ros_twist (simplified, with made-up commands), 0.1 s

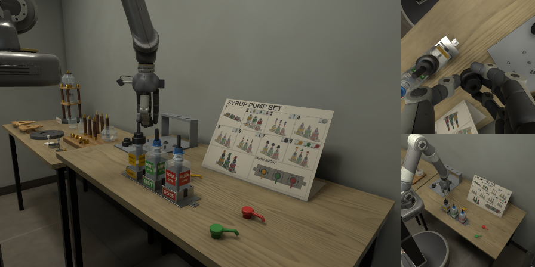R 451 63 190, 3 8 -100, 47 88 8, 38, tips 0 -25 174, 30 12 174, 0 36 179, -30 18 175. Base. Camera 88 -882 381, 52 82 -23, 85 -53 3

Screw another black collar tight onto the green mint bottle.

twist: {linear: {x: -0.026, y: -0.194, z: 0.113}, angular: {x: 0.06, y: 0.02, z: 0.51}}
gripper: {position: 0.023}
thumb: {thumb_x: 0.000, thumb_y: 0.000, thumb_z: 0.000}
index: {index_x: 0.000, index_y: 0.000, index_z: 0.000}
middle: {middle_x: 0.000, middle_y: 0.000, middle_z: 0.000}
ring: {ring_x: 0.000, ring_y: 0.000, ring_z: 0.000}
cmd_vel: {linear: {x: 0.000, y: 0.000}, angular: {z: 0.00}}
